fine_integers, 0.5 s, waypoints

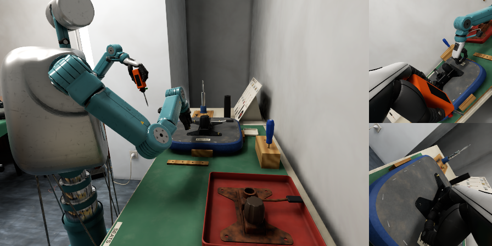R 532 -83 124, 19 -14 -97, 66 76 2, 0, tips 17 38 106, 19 52 108, 7 44 65. L 416 253 347, 15 -15 -98, -69 69 -21, 36, tips 16 -22 124, 21 -72 126, 4 -73 125. Base. Camera 44 -945 492, 45 83 -32, 87 -49 -5
53180,-8299,12420,10220,27291,-996,0,1732,3775,10618,1902,5189,10811,652,4406,6463,41558,25258,34691,-11719,28106,-2960,3608,1557,-2175,12427,2133,-7224,12583,439,-7342,12510,0,0,0

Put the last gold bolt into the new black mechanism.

57797,-3655,9996,7117,27753,-1043,0,1698,4070,10510,1960,4793,10526,650,4415,6465,41533,25248,34796,-11712,28106,-2984,2112,1905,-5176,11425,2034,-4931,11892,442,-6632,12306,15,9,0
